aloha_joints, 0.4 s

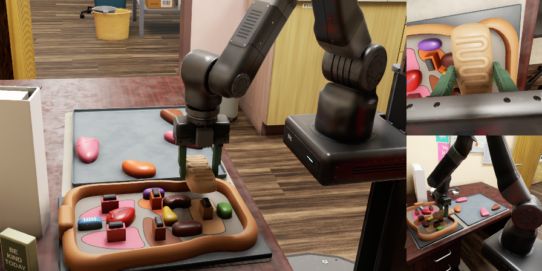R joints -28 42 98 -1 40 122, 482 153 852, 0 -1 -100, -100 5 0, 60. Torso joints 451. Camera 750 1120 1401, -25 -87 -42, -97 25 5
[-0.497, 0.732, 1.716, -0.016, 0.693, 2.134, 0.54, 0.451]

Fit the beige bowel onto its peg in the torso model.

[-0.603, 0.749, 1.670, -0.008, 0.721, 2.184, 0.45, 0.451]
